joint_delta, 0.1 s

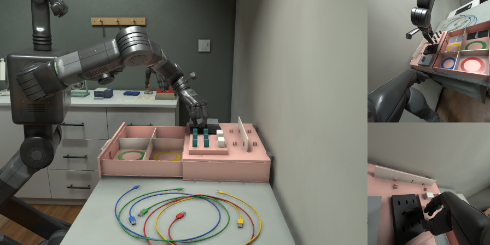R joints 116 15 -125 86 -103 86 -56, 576 -155 944, 6 -7 -100, 57 -82 10, 15, tips 15 32 125, 23 62 126, 6 62 126, -10 40 66, -22 39 59. L joints 64 53 -35 110 87 -87 -8, 457 215 1016, 0 0 -100, -57 82 0, 96, tips 15 12 123, 21 -106 124, 4 -106 125, -13 -107 122, -28 -104 102. Torso joints 259. Base. Camera 263 -1283 1324, 21 93 -31, 98 -22 0

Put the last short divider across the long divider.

R496542495446444384328500t500500500i500500500m500500500r500500500l501499499 B500500500
